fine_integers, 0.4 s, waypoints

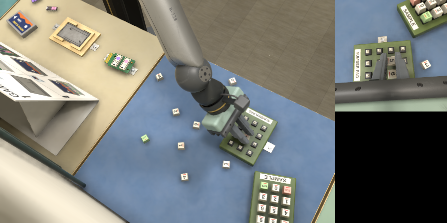R 610 -378 53, 63 0 -78, 0 -100 0, 15. Base. Camera 673 -671 822, -31 29 -90, 83 54 -11
60995,-37788,5324,-29603,34,-10501,1456,0,0,0

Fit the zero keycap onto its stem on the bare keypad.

60984,-37799,5430,-29608,32,-10514,2956,-17,0,0
